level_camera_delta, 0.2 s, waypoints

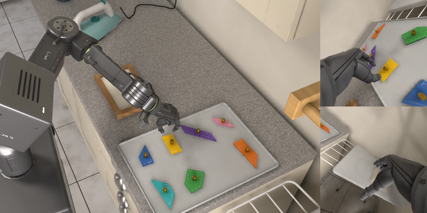R 221 752 261, 0 100 0, 93 0 37, 81, tips 13 -10 103, 18 89 104, 3 90 105, -11 90 102, -24 88 86. L 29 953 778, -1 100 1, -98 -1 -19, 16, tips 12 -20 105, 13 -59 106, 5 -37 62, -8 -34 55, -18 -33 50. Base. Camera 1937, 0 73 68, 100 0 0

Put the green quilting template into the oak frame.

R500500500500500500500 L530501442499507499499t500500500i500500500m500500500r500500500l500500500 B500500500
